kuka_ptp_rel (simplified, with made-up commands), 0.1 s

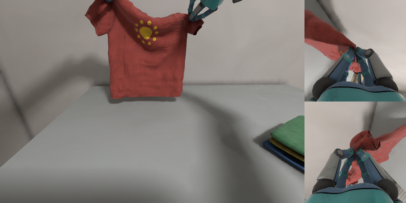R joints 94 43 -78 62 -102 35 82, 752 -149 357, 79 34 -51, -59 66 -47, 2, tips 0 -9 124, 6 0 127, 0 6 125, -9 0 124. L joints 119 39 -124 57 -46 20 44, 752 149 417, 79 -34 -51, 61 42 68, 1, tips 0 6 124, 7 0 128, 0 -8 125, -8 0 125. Torso joints 462. Base. Head 0 25. Camera 169 0 287, 91 0 -42, 0 -100 0

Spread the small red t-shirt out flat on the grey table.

R: PTP_REL {A1 -0.67, A2 0.28, A3 -0.30, A4 0.82, A5 -1.05, A6 -0.66, A7 1.02}
R: GRIP(0.0)
L: PTP_REL {A1 0.02, A2 -0.32, A3 -1.01, A4 0.89, A5 -0.25, A6 -1.35, A7 1.00}
L: GRIP(0.0)
